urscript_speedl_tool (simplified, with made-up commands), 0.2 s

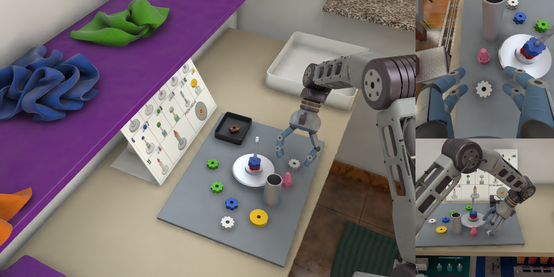R 265 914 833, -26 79 -55, -90 0 43, 68, tips 18 -42 147, 18 42 147, -18 42 146, -18 -42 147. Base. Camera 1821, 0 71 71, 100 1 0

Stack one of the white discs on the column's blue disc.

speedl(in_tool([-0.006, -0.004, 0.007, 0.00, 0.00, 0.00]), a=5)
rq_move(117)
set_thumb([0.000, 0.000, 0.000])
set_index([0.000, 0.000, 0.000])
set_middle([0.000, 0.000, 0.000])
set_ring([0.000, 0.000, 0.000])
set_base([0.000, 0.000, 0.00])
